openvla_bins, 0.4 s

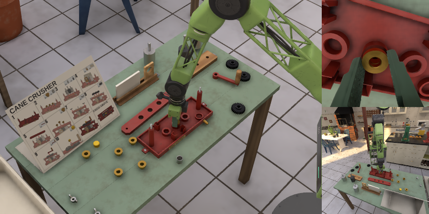R 65 67 1913, -1 67 74, 26 -72 65, 33. Base. Camera 1499, 1 -67 -74

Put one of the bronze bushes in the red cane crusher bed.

128 131 131 128 128 128 55 128 128 128
